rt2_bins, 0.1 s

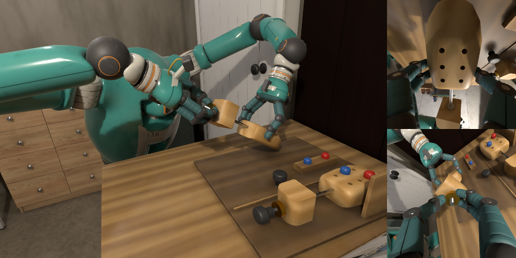R 468 -95 1020, 24 80 -55, 65 -55 -52, 18, tips 0 -19 145, 12 15 146, -12 19 146. L 510 54 922, -16 -52 -84, 95 -30 0, 75, tips 0 47 145, 12 -46 146, -12 -43 147. Base. Camera 789 -464 1160, -66 65 -37, 72 69 -8

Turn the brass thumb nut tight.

0 128 128 128 136 162 105 248 128 128 128 128 128 128 128 128 128 128 128 128 128 128 128 133 128 128 128 128 128 128 128 128 128 128 128 128
